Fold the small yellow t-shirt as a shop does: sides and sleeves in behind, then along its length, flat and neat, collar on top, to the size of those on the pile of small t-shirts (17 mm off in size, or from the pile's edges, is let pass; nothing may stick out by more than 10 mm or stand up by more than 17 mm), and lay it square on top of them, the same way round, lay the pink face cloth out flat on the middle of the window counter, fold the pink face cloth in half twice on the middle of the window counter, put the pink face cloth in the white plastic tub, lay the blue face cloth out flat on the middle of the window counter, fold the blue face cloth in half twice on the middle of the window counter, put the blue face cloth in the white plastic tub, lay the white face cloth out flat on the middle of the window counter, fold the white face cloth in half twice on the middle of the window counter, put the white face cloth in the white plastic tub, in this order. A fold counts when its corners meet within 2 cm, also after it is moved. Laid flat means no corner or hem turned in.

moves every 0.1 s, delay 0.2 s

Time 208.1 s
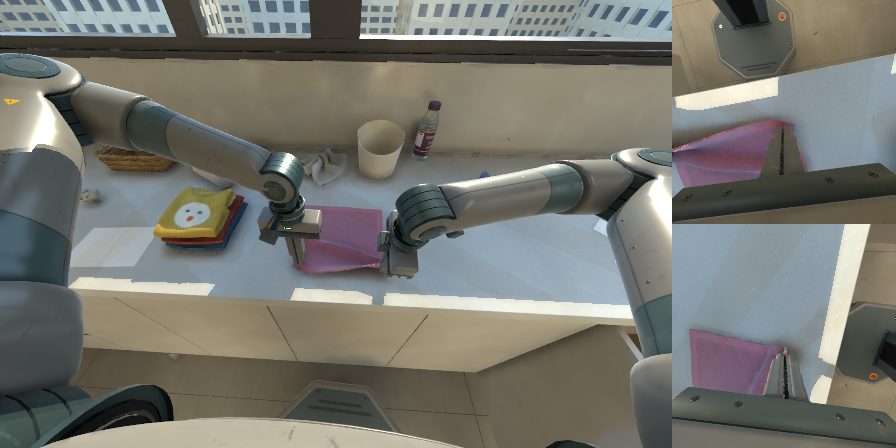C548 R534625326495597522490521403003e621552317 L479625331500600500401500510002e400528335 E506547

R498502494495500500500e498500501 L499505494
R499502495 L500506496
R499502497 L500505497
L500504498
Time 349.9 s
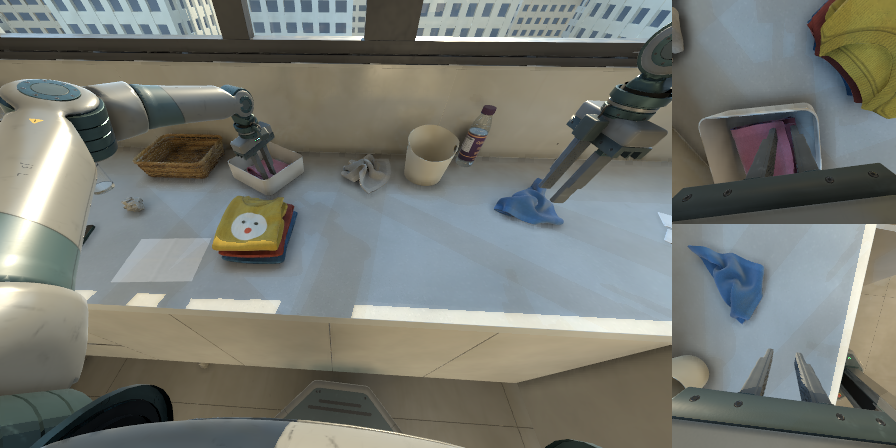C548 R626581347500600500490500401040e659540273 L444620419509599513444516419025e398535336 E506548

L499511498501500499496
L498506498502500499500
L498503497504500498497
L498501497505500497500
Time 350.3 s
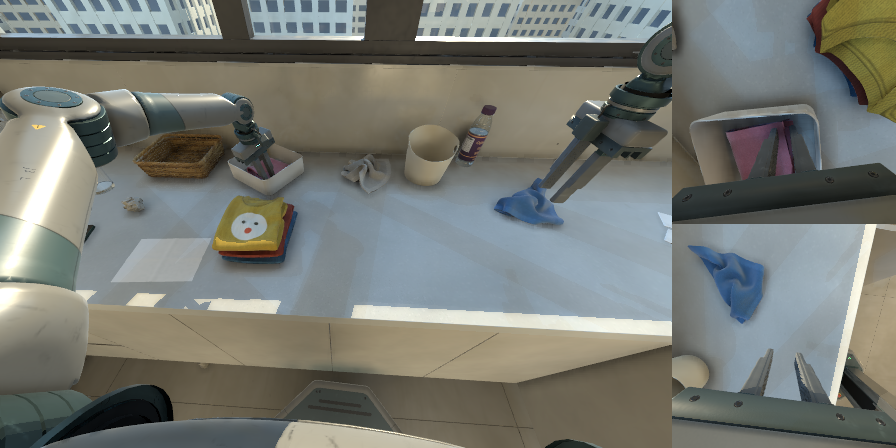C548 R626581347500600500490500401040e659540273 L443624419510598515444518419021e397538336 E506548

L498501497506500496496
L498500498508500494500
L499500498509500494497
L499500498507500495500
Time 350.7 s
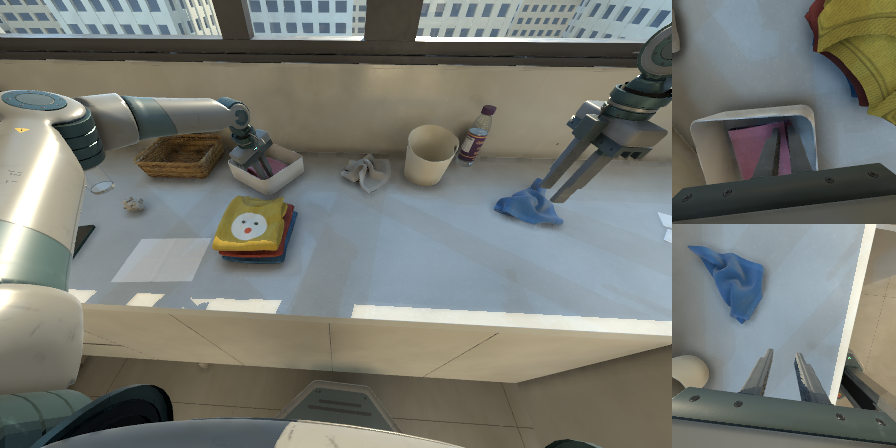C548 R626581347500600500490500401040e659540273 L443625419514597520444525421014e393538334 E506548

L499500498
hold
hold
hold
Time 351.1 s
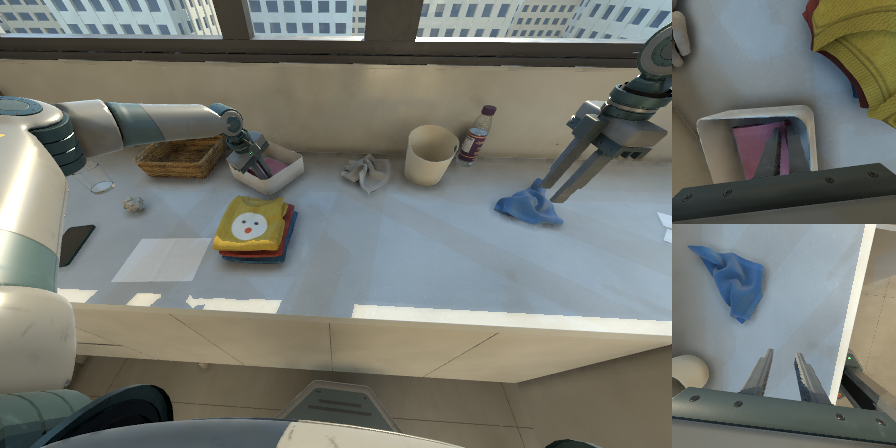C548 R626581347500600500490500401040e659540273 L443625418519594528446533423012e386539330 E506548

L499500499500500500503
L499498498500500500504
L498493498
L498487498498500501509
L498482498495500503500
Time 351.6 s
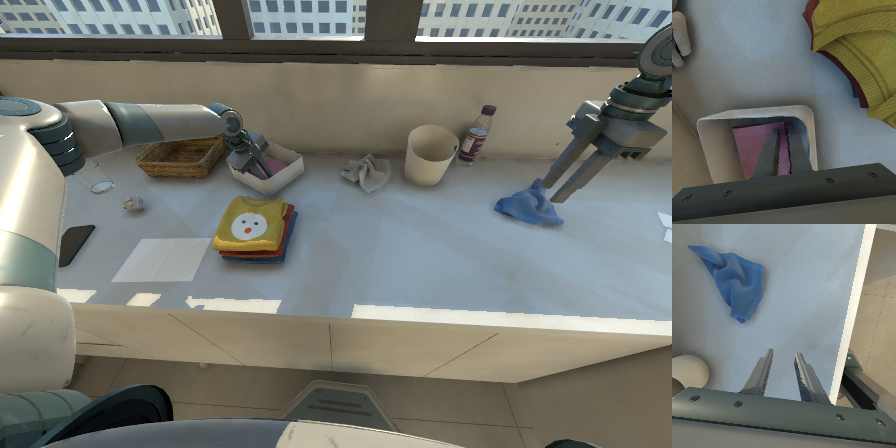C548 R626581347500600500490500401040e659540273 L443625418519594528446534423016e386539330 E506548

L498480499493500504510e520488511
L499479500491500506500
L499481501491500507509
L499483502491500507500
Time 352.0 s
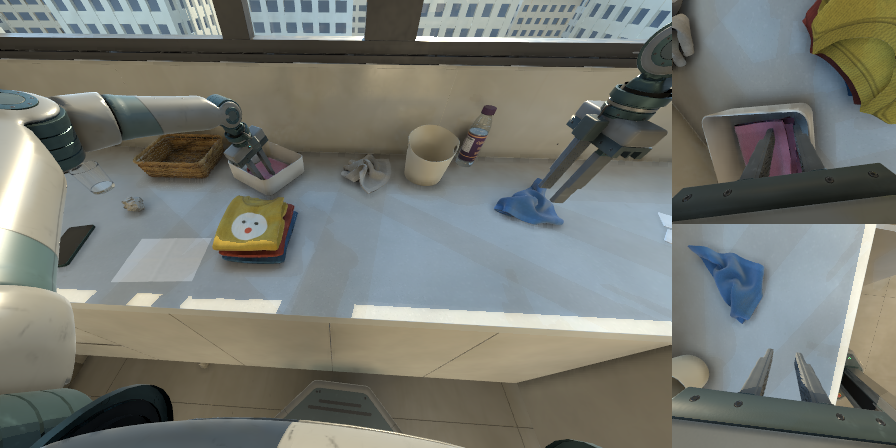C548 R626581347500600500490500401040e659540273 L442620418517596524445529421035e388536330 E506548

L499486502492500506506
L499489503493500505500
L499493502495500504500
L499496501497500502500
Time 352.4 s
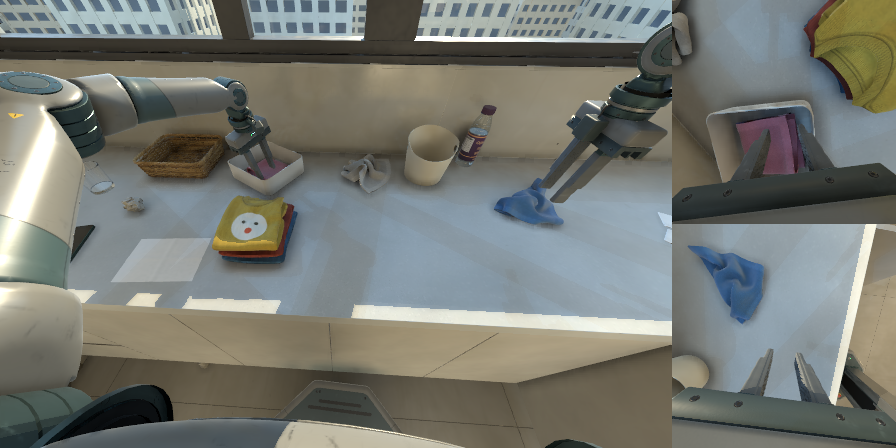C548 R626581347500600500490500401040e659540273 L442614419509599513443516419050e397532335 E506548

hold
hold
hold
L499500495499500501489
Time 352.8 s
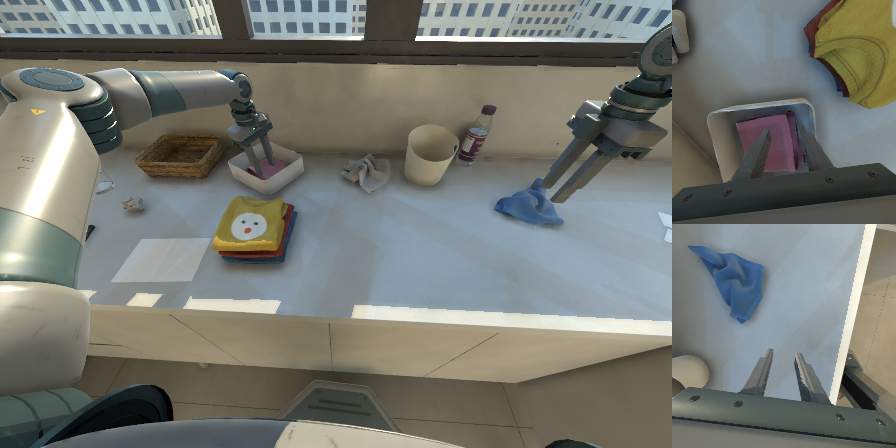C548 R626581347500600500490500401040e658540273 L442612420506599509443510419050e402532337 E506548

L498500492498500502473
L497501489496500502500
L496502487496500503484
L496504486495500503500
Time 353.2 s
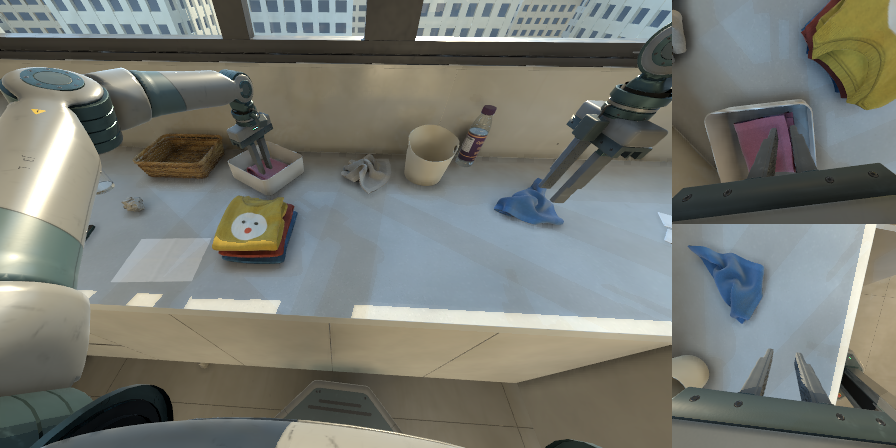C548 R626581347500600500490500401040e659540273 L442613418505600507443509418023e402532337 E506548

L496507487495500504495
L496510489
L496514491497500502500
L496517493
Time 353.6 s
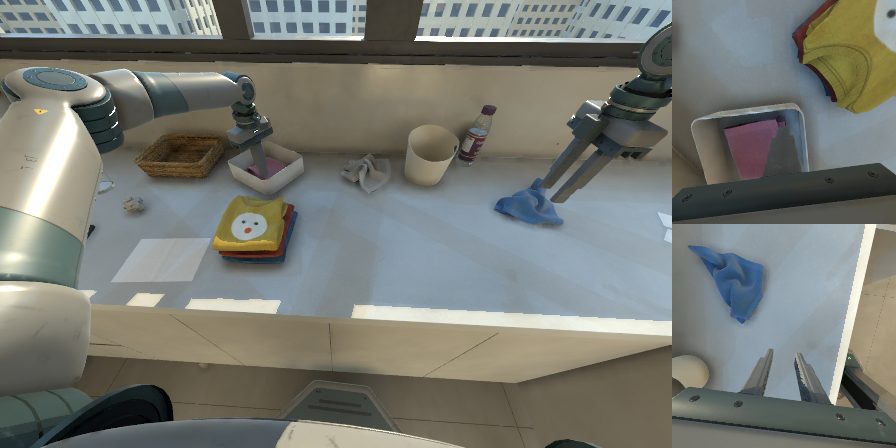C548 R626581347500600500490500401040e659540273 L441615415501600502443502418000e403532337 E506548

L497519495
L498518497e503509502
L499517498
L499515499
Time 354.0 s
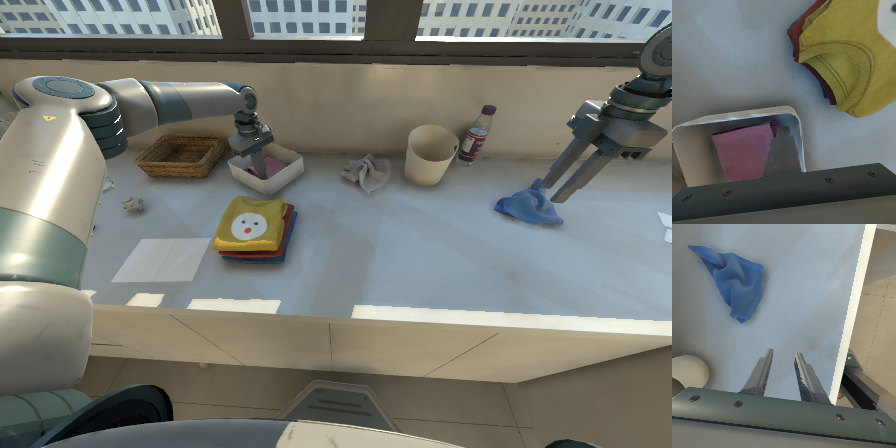C548 R626581347500600500490500401040e659540273 L440621413500600500443500418000e402535338 E506548

L500512499
L500507501
L501503502
L502501504
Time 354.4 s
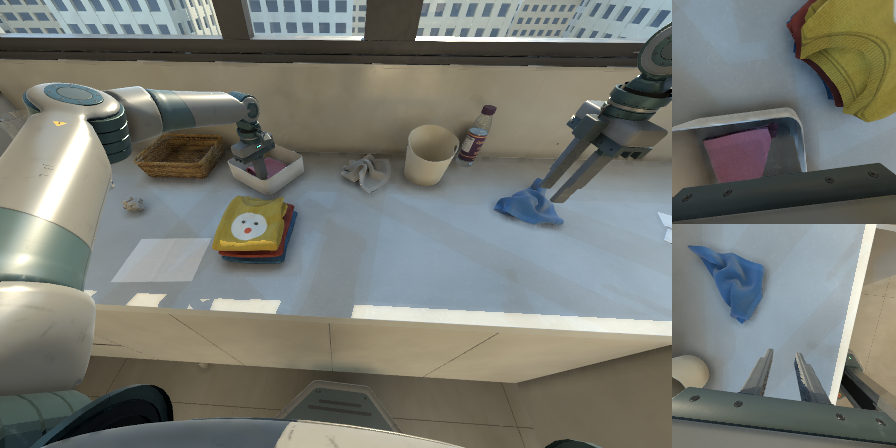C548 R626581347500600500490500401040e659540273 L440626413500600500443499418000e403537338 E506548

L503501504
L504501505
L504500505
L504500505
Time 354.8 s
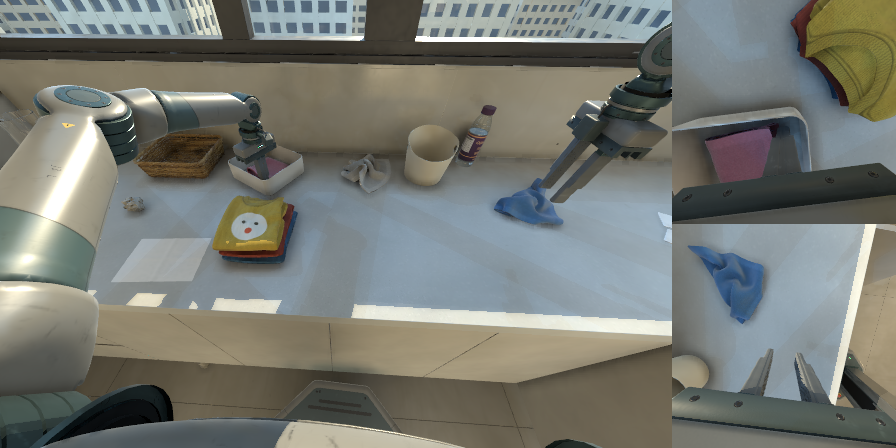C548 R626581347500600500490500401040e659540273 L440626414500600500443500418000e404538339 E506548

L503500504
hold
hold
hold
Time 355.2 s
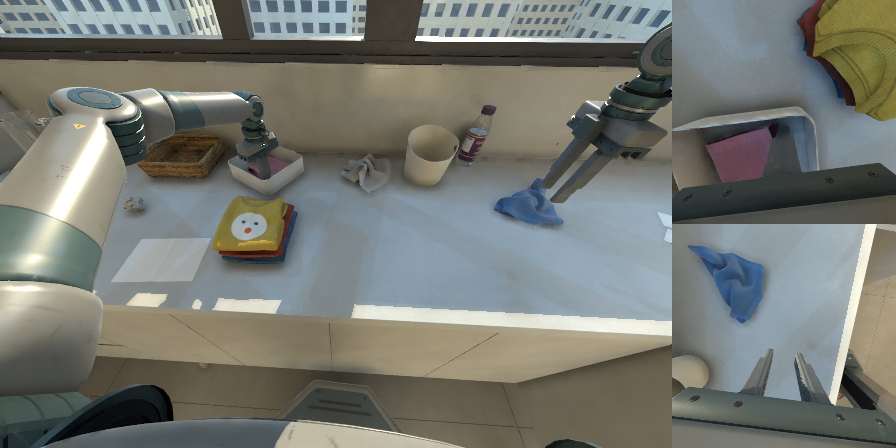C548 R626581347500600500490500401040e659540273 L442626416500600499443499418000e407539340 E506548

L500500501
L501500503
L502500505
L502501505
L502500504
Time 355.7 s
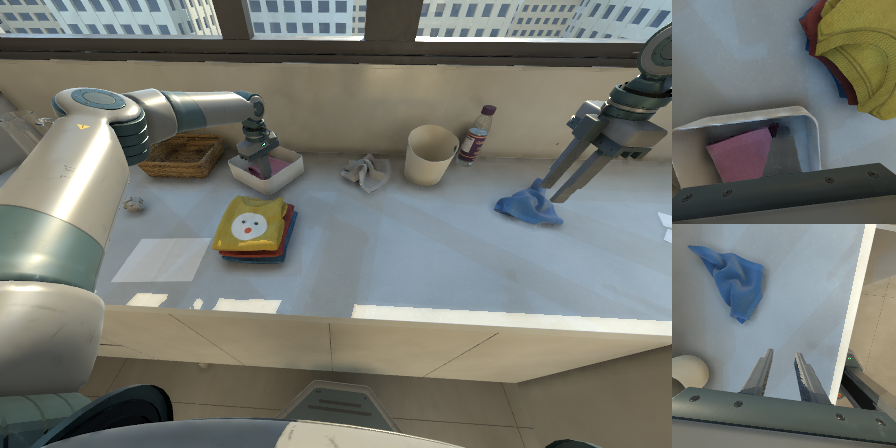C548 R626581347500600500490500401040e659540273 L442626417500600500443499418000e408540341 E506548

L502500504
L503500503
L503501503
L502501502
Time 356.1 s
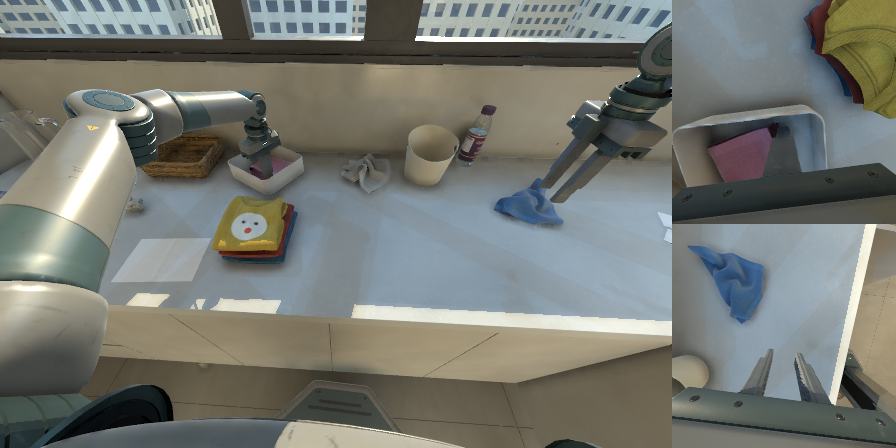C548 R626581347500600500490500401040e659540273 L443626419500600500443500418000e411540341 E506548

hold
hold
L499500499
hold
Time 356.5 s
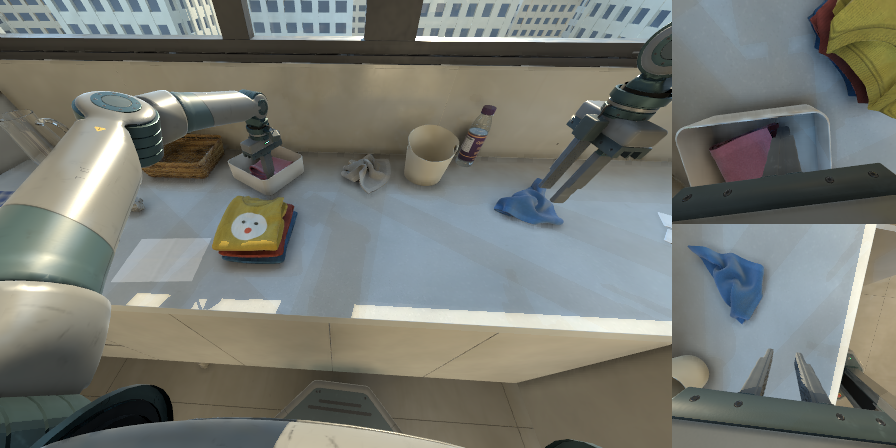C548 R626581347500600500490500401040e659540273 L444626420500600500443500418000e413541342 E506548

hold
L498496497
L497491496500502500517
L496482497500506500500
L496475500500511500532
L498471503500515500500e508489500
L499472504500517500540e512489502
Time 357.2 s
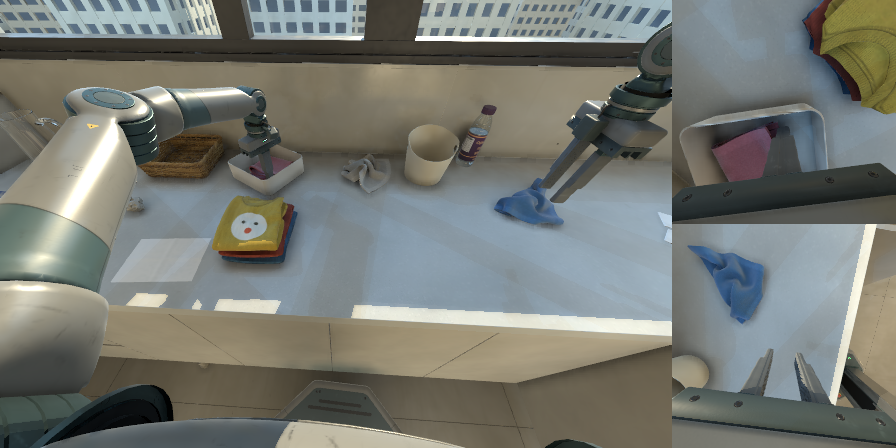C548 R626581347500600500490500401040e659540273 L443623419500600500440499420000e411540341 E506548

L500478505500517500519
L500485505500516500510
L499490505500514500500
L499494505500512500500
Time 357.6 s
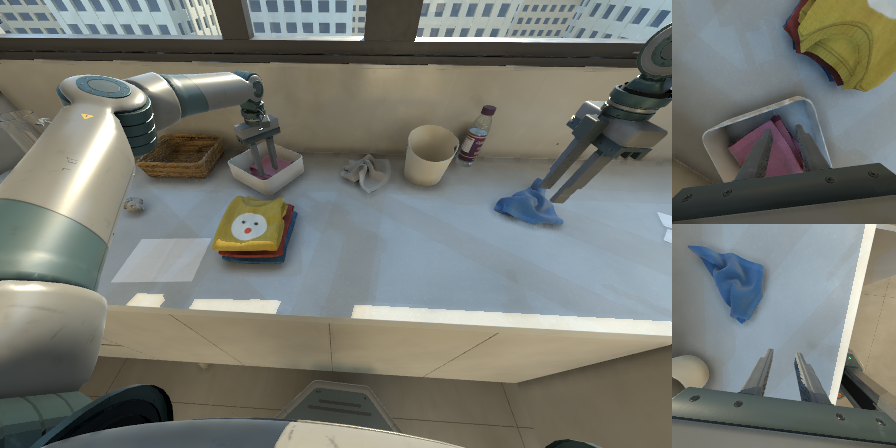C548 R626582347500600500490500401040e659540273 L443615421500600500425499433050e413536342 E506548

hold
hold
hold
hold
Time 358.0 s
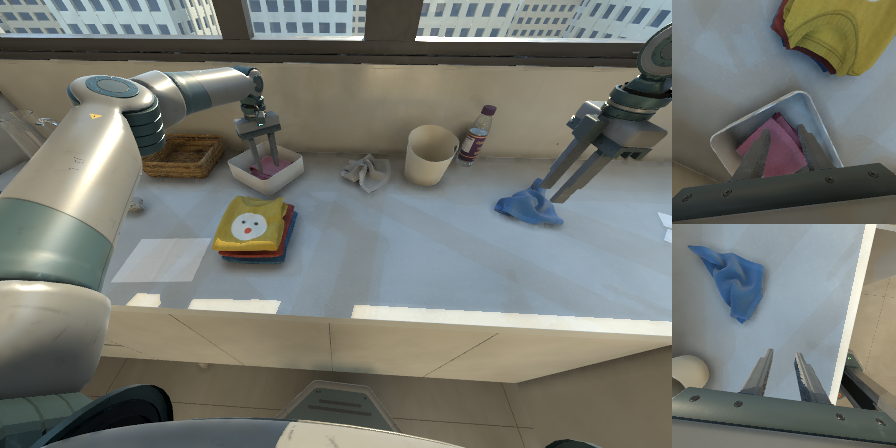C548 R626582347500600500490500401040e659540273 L443613423499600499418499443050e416536342 E506548

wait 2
L501500499502500498495
L503501500503499496487
L505503501504498494500
L506506502505497493492
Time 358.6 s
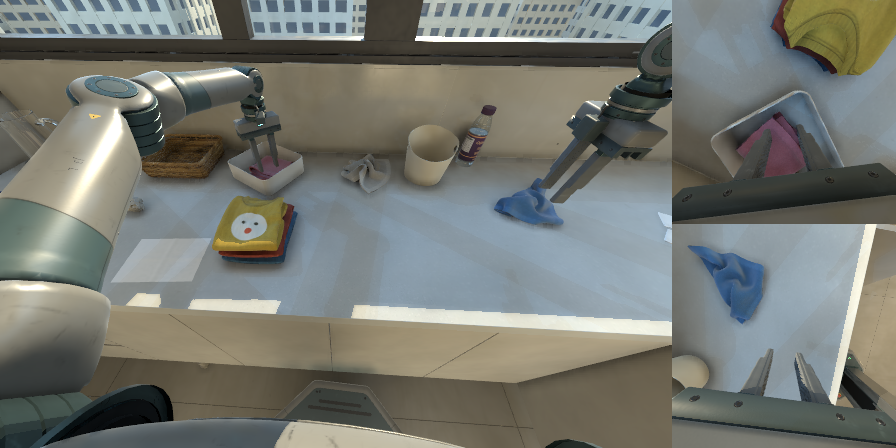C548 R626582347500600500490500401040e658540273 L444613423500600500417501444037e415536342 E506548

L504511502506496493500
L504515501506496492497
L502518500505496493500
L501519499
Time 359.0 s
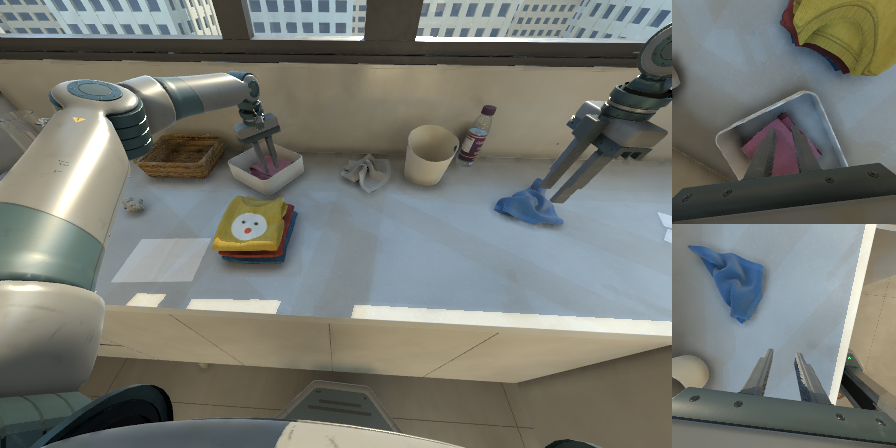C548 R626582347500600500490500401040e659540273 L446616424508600506420510441026e410537341 E506548

L500520499502499497500
L500519499
L497514497
L494506495
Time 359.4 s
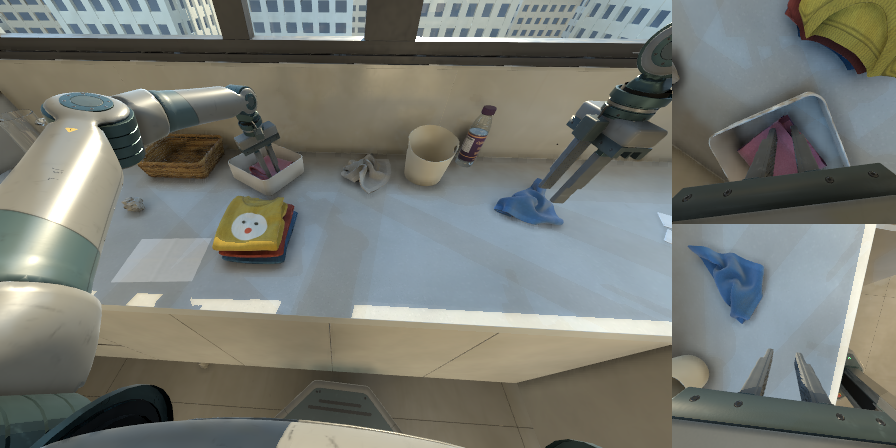C548 R626582347500600500490500401040e659540273 L446622424513599510422516439026e405541339 E506548

L491502493
L489501492e494497497
L489501492e494497497
L490500493500500500496e494499497
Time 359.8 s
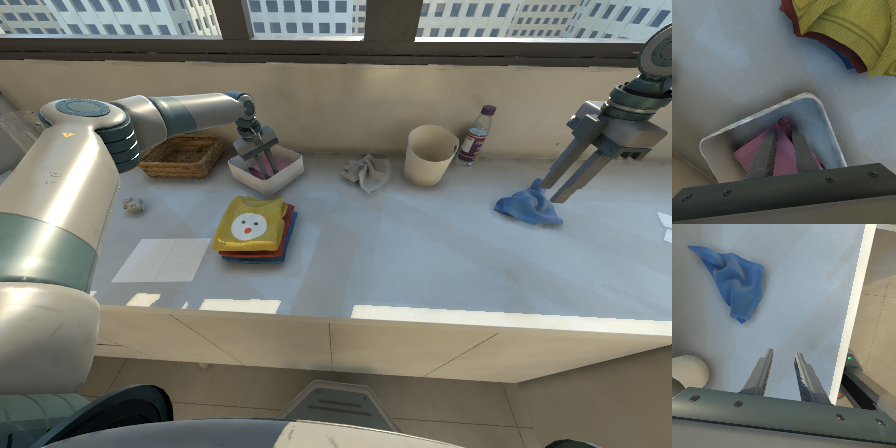C548 R626582347500600500490500401040e658540273 L445625423513599511422517439026e403542339 E506548

L492500494501499499500
L494500495502499497496
L495501496503500496500
L496501496504500495496
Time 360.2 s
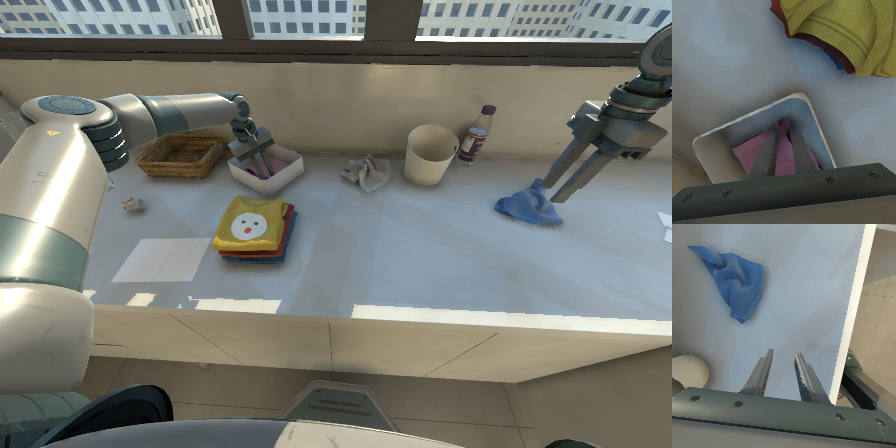C548 R626581347500600500490500401040e658540273 L442625422514598512423518439018e399541337 E506548

L496501496505500493500
L497500497505500492500
L497500497504500494500
hold
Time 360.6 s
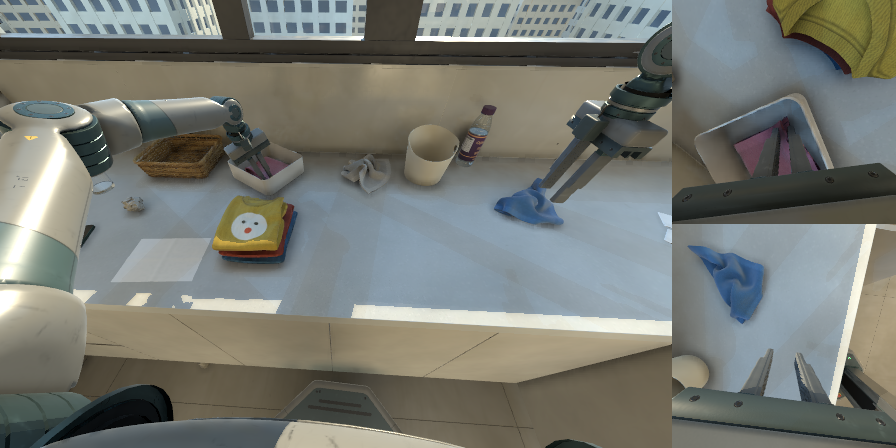C548 R626581347500600500490500401040e659540273 L441625421520596517424526440015e393541334 E506548

hold
hold
L499494498499500500503
L498487498498499501514
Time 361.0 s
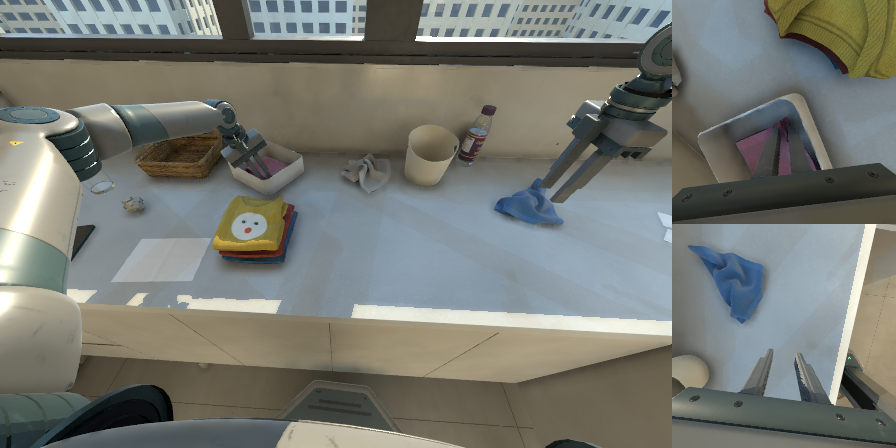C548 R626581347500600500490500401040e659540273 L441625421524595519425531441014e389543332 E506548

L498480498496498504500
L498477499494497507513
L499476499492496510500
L499477500490495511511
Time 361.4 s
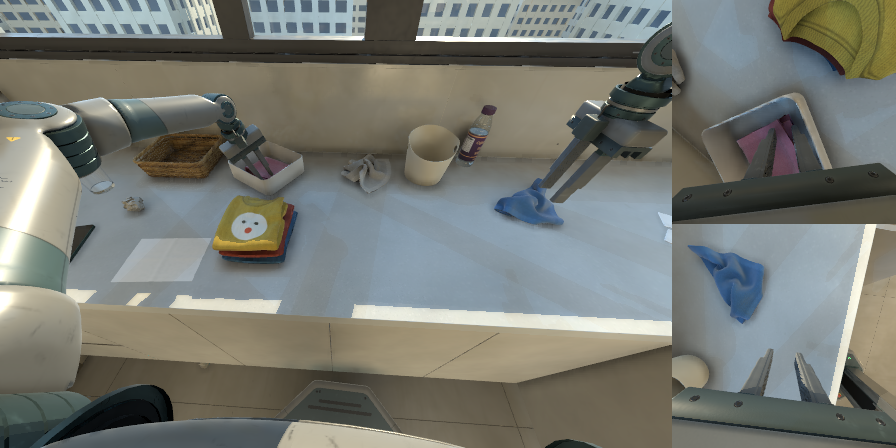C548 R626581347500600500490500401040e659540273 L440621420522596517425528439041e389541332 E506548

L499480500490495512500
L499484501491495511508
L499489501492496510500
L500493501493497508500
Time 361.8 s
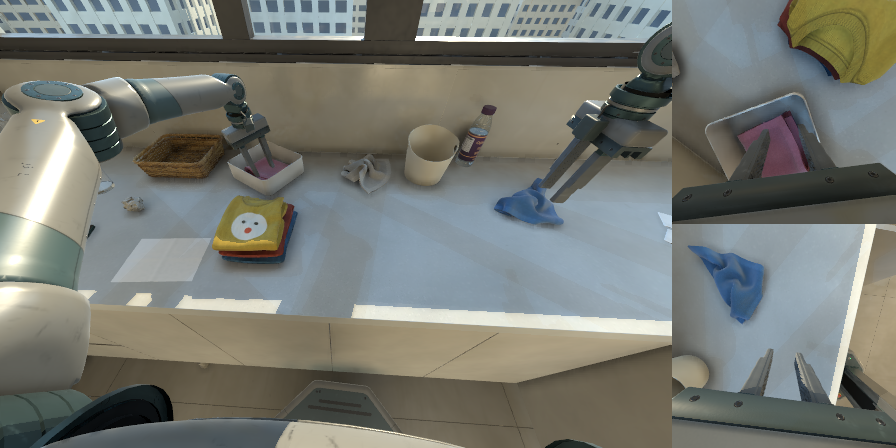C548 R626581347500600500490500401040e659540273 L440614421509599507426511433061e399536336 E506548

L500496500
hold
hold
hold
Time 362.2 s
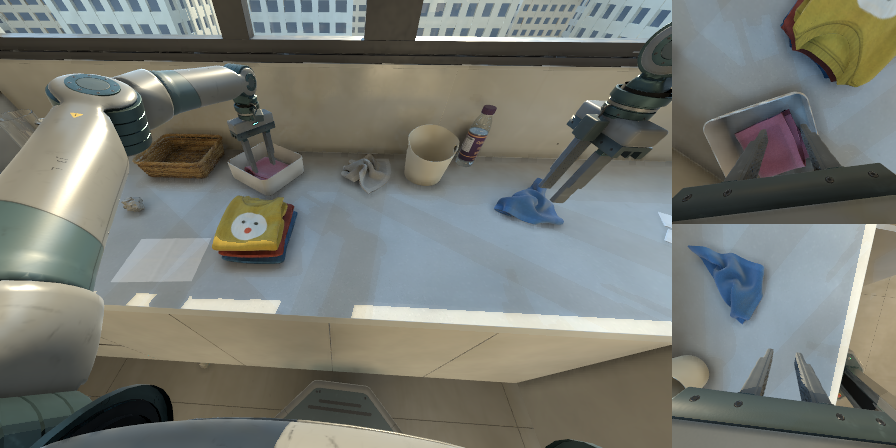C548 R626581347500600500490500401040e658540273 L440611421500600500428500431060e411535341 E506548

L498498499500496500500e508498502
L497497500500492500500e508498502
L496495500500489500500
L495495500500487500500
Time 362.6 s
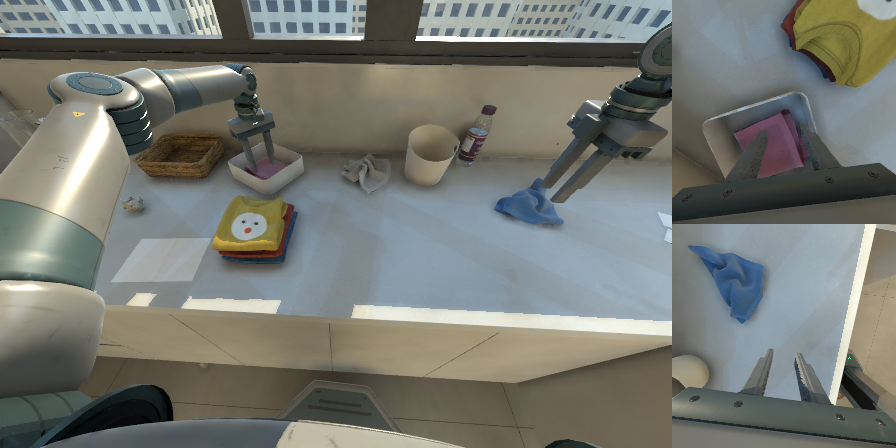C548 R626581347500600500490500401040e659540273 L440611421500600500430500429060e412535341 E506548

L495494501500485500500
L494494501500483500500
L495494501500481500500
L494495501500480500500
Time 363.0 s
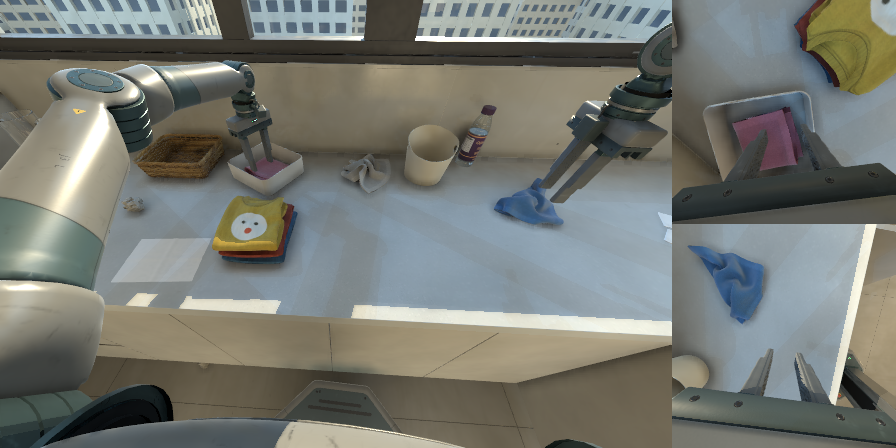C548 R626581347500600500490500401040e659540273 L438610422500600500442500419060e412533341 E506548

L493495502501479500500
L493496502501479500500
L493497502500478500500
L493497501500477500500
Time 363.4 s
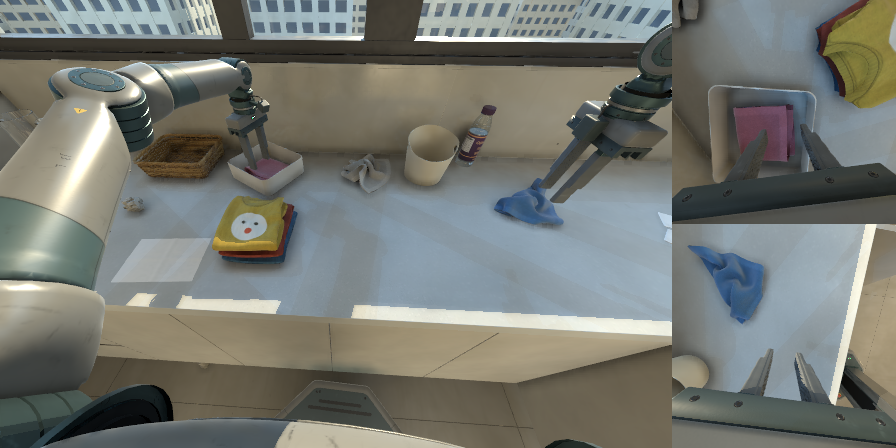C548 R626582347500600500490500401040e659540273 L437608423500600500462500407060e413533341 E506548

L493498501500476500500
L492499501501476501503e504501500
L491500501502477501500e502499500
L491500502503477501500e500498499
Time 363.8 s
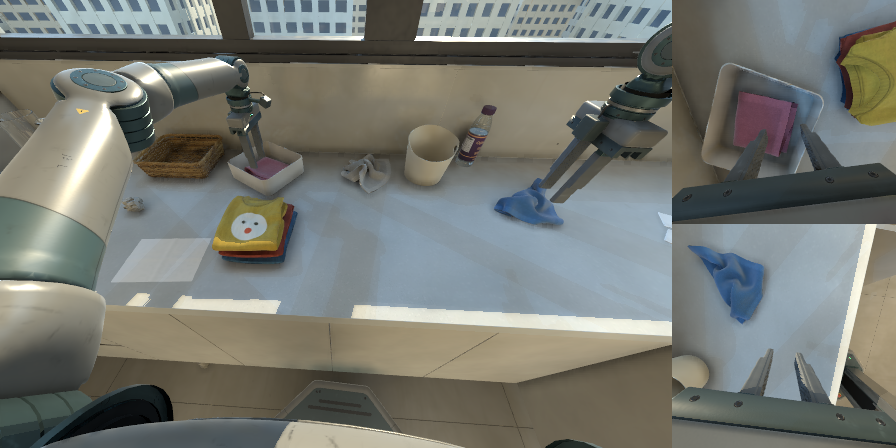C548 R626582347500600500490500401040e659540273 L435608424500600500488500401062e413533341 E506548

L492501502503477500500e499499498
L492502501503478500500
L493503501503479500500
L494504500503480501503
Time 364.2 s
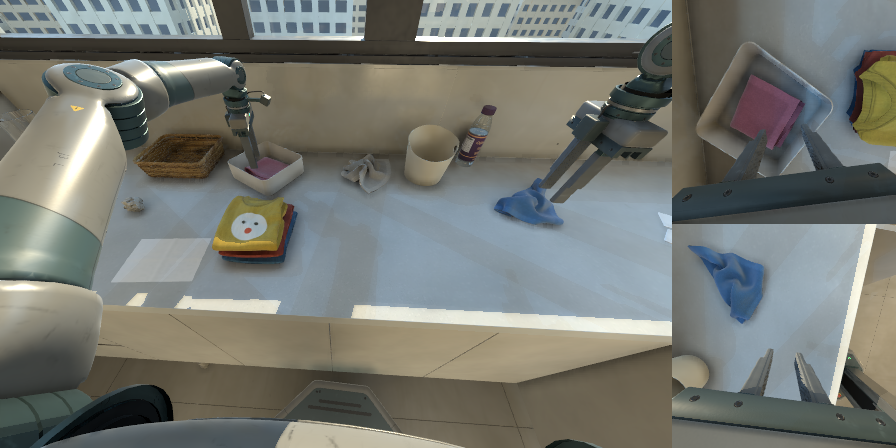C548 R626581347500600500490500401040e659540273 L432608425499600503516503401063e412532341 E506548

L496506500503482501500
L498511499502485501500
L499522499501490500500
L499534498
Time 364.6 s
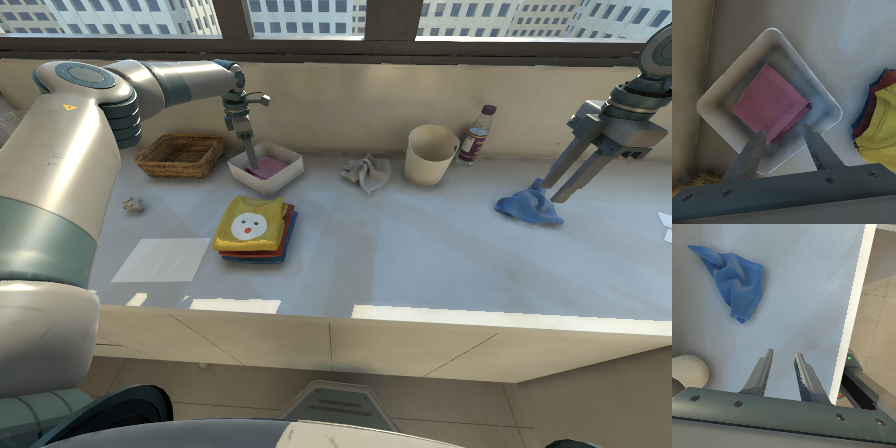C548 R626581347500600500490500401040e659540273 L430610426497600506538506408066e410531340 E506548

L499538498
L499534498
L499522498
hold
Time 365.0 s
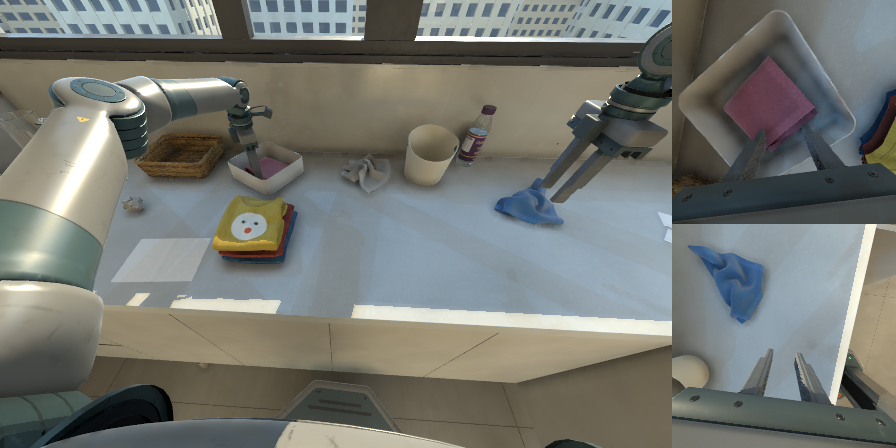C548 R626581347500600500490500401040e659540273 L430621426497600506544507410066e410536340 E506548

L500503499501500500497
L500501499500500500496
hold
L499500499500500500503
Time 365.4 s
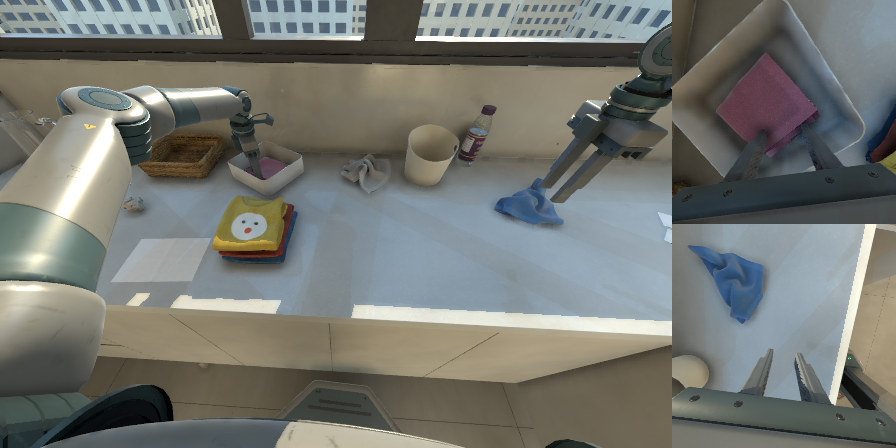C548 R626581347500600500490500401040e659540273 L430625426497600506544507410062e409539341 E506548

hold
hold
L499500498
hold
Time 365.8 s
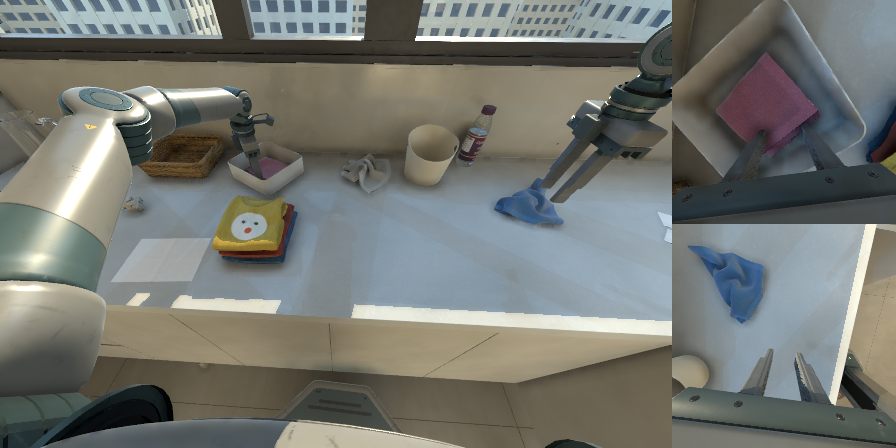C548 R626581347500600500490500401040e659540273 L430625426497600506544507410065e410540341 E506548

hold
L498500499500498500500
L498500499500496500504
L497500499500495500500e507501502
L497500499500494500504
L496500499500494500500
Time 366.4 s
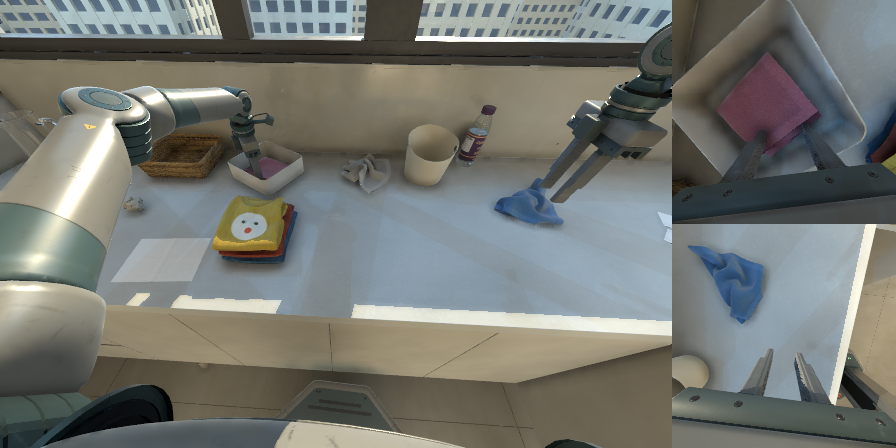C548 R626581347500600500490500401040e659540273 L430625426497600506546507412069e409539341 E506548

L497500499500494500500
hold
L498500498
hold
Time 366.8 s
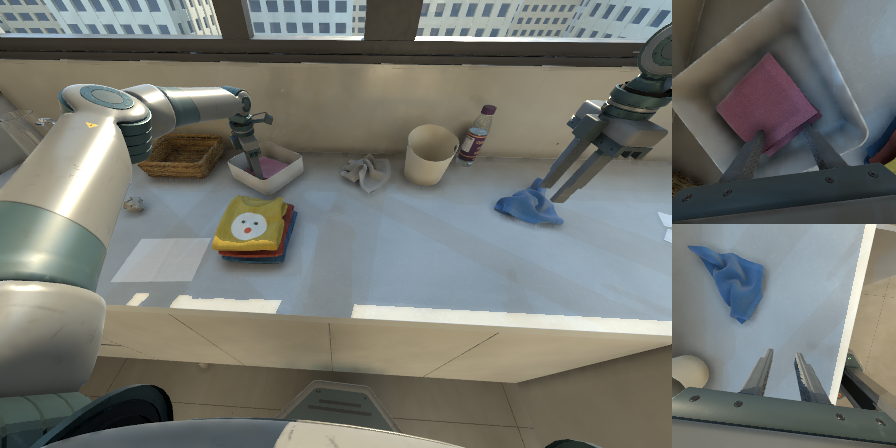C548 R626581347500600500490500401040e658540273 L429624426496600506552507415071e410539341 E506548

hold
hold
L498500499500500500504
L498500500
hold
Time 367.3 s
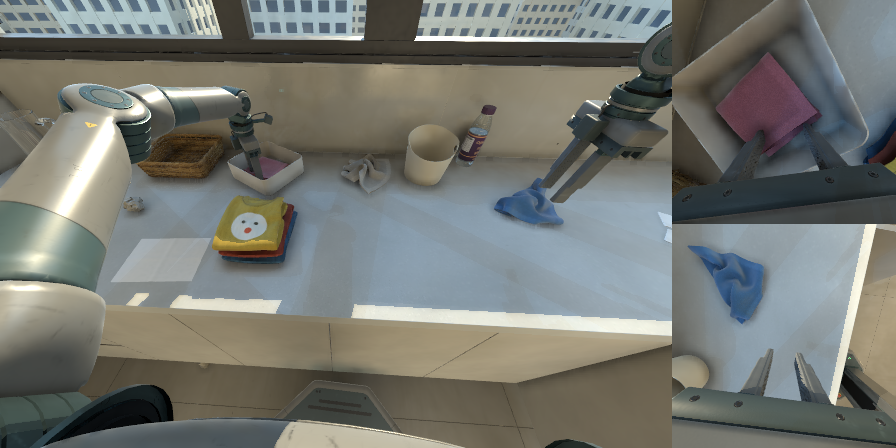C548 R626581347500600500490500401040e659540273 L429624426496600506553507415072e410539341 E506548

L499499500499500500497
L499490499
L500480498499502500500
L501472498499506499500
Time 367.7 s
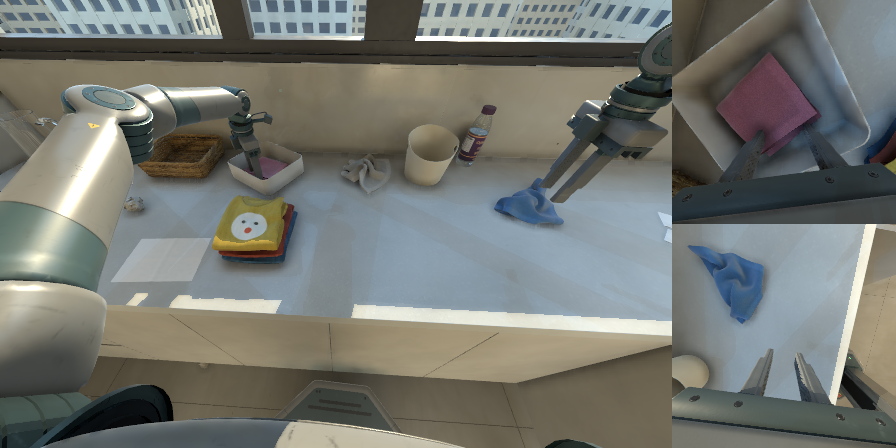C548 R626581347500600500490500401040e659540273 L429624427496600506552507415071e410539341 E506548

L502471496499512499500
L504473494498516499500
L507475492497518499500
L510480491497518499500
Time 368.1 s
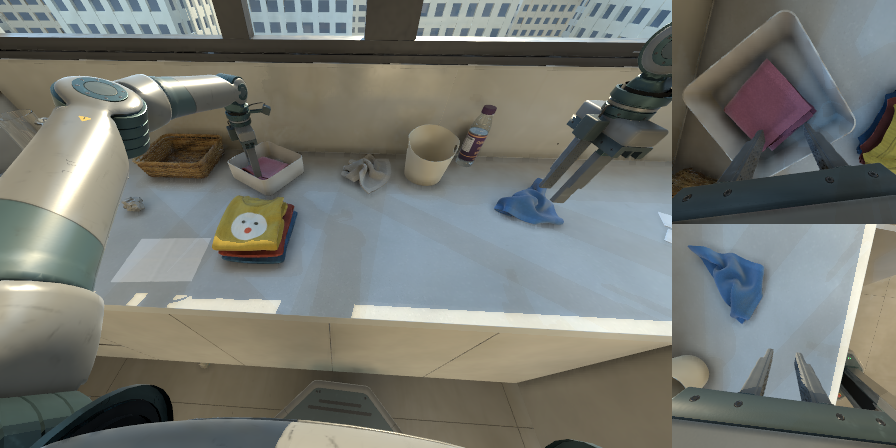C548 R626581347500600500490500401040e659540273 L429616426497600505545505411071e410536341 E506548

L512484490497518499500
L512489489497516499500e506496501
L510493489498513499500e505496502
L507496492498508499500
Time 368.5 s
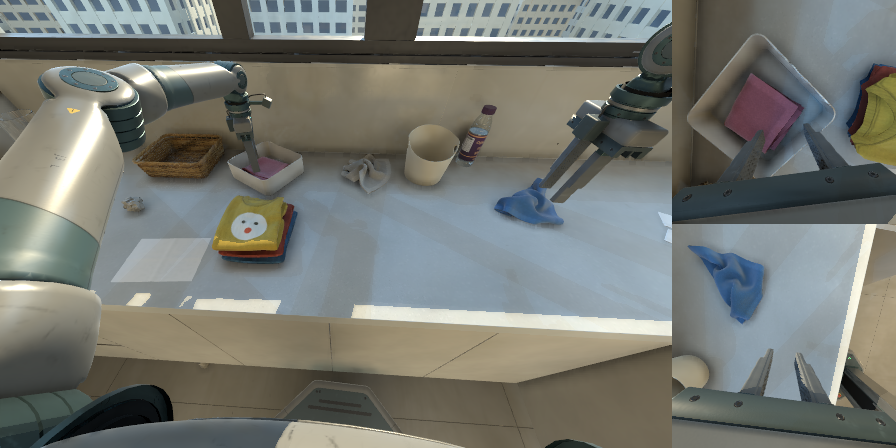C548 R626581347500600500490500401040e659540273 L433610423499600502525502403071e410533340 E506548

L504499495499504499500
hold
hold
hold
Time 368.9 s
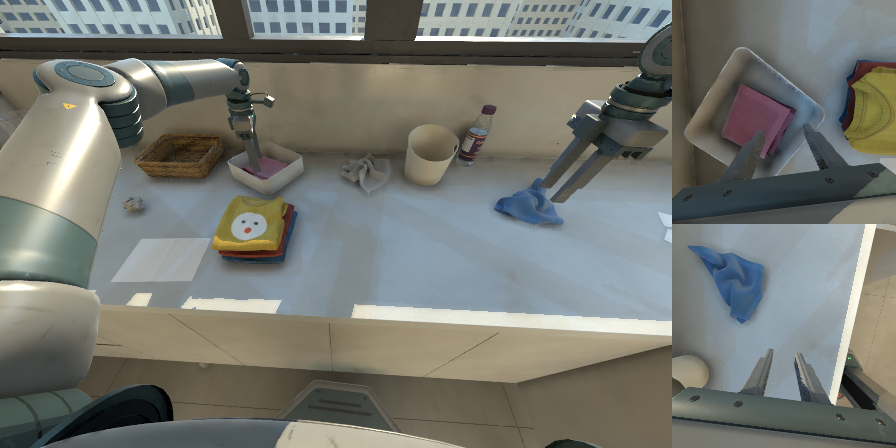C548 R626581347500600500490500401040e659540273 L435609421500600500516500401071e411531340 E506548

hold
R499499500501501500500 L500492497500504500494
R499499502502503500500 L501486496500508500488
R499500503502504500500 L502479494500512500500
R499500504503505500500 L503476492500514500492
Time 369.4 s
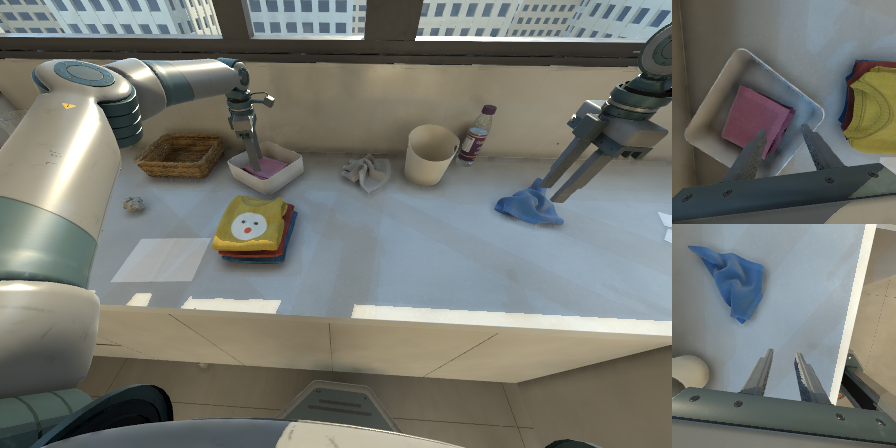C548 R626581347500600500489500401040e659540273 L436608421500600500514500401059e411531340 E506548

R499500506503505500500 L503474491500515500500
R498500508504506500500 L503473490500517500492
R498500510504507500500 L503473489500519500500
R498501511504507500500 L504474487500520500496e497485495
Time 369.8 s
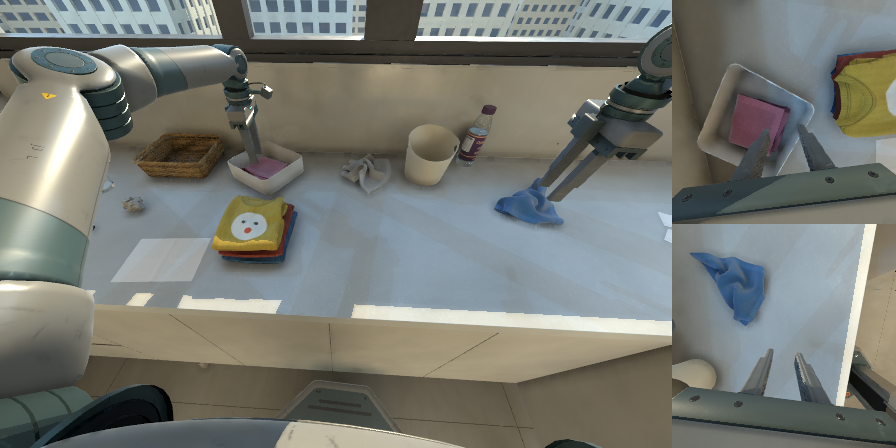C548 R626582349500600503483503401040e659540273 L437600419500600500498500400043e409527339 E506548

R499501512504508500500 L504476486500521500500
R499502514504508500500 L504478484500522500500
R499502515505508500500 L504480482500523500500
R498502517505508500500 L504481481500524499500
